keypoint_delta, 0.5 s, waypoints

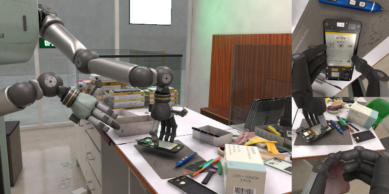R -95 268 856, 81 57 10, 27 -22 -94, 0, tips 0 0 145, 23 11 108, 0 11 108, -23 11 108. L 60 362 987, 0 100 1, -56 0 -83, 54, tips 0 34 145, 23 -38 146, 0 -38 146, -23 -37 147. Camera 417, 0 20 98, 100 -1 0

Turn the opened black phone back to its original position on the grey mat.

R500500500t500500500i500500500m500500500r500500500 L507492499493500528508500473t500464485i500519496m500519496r500519496
